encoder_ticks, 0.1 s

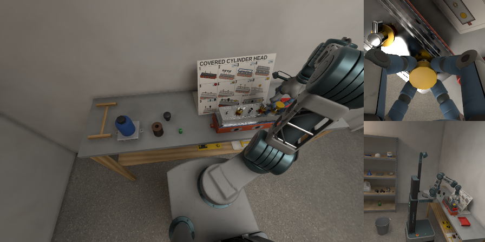R joints 70 -25 8 108 1 63 45, 356 -405 147, -1 0 -100, -2 -100 0, 36, tips 0 -29 156, 26 0 156, 0 26 156, -28 0 157. Torso joints 589. Base. Head -10 58. Camera 8 150 697, 52 -9 -85, -17 -99 0
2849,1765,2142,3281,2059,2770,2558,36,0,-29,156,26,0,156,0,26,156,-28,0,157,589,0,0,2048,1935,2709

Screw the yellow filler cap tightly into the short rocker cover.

2847,1765,2140,3282,2064,2771,2565,38,0,-31,156,28,0,156,0,28,156,-30,0,157,589,0,0,2048,1935,2709
